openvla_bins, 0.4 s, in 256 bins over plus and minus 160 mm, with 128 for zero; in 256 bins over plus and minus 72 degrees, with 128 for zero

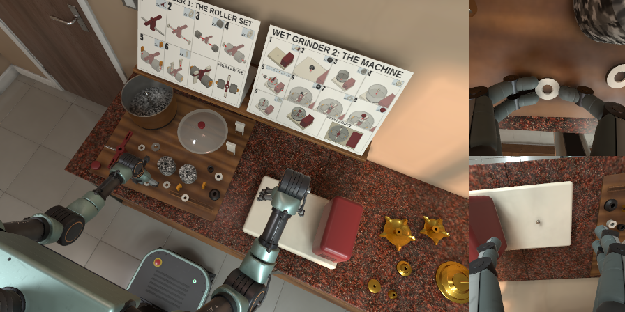R 157 165 1014, 0 38 92, -91 -39 16, 126, tips 0 -75 146, 12 74 147, -12 74 147. L -392 119 1348, 0 38 92, 93 35 -15, 24, tips 0 23 129, 12 -19 130, -12 -18 130. Base. Camera 1300, 0 -38 -92

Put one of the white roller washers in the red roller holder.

128 128 128 128 128 128 255 128 128 128 128 128 128 128 128 128 128 125 119 128 128 128 19 128 126 128 128 130 128 128 130 127 128 128 128
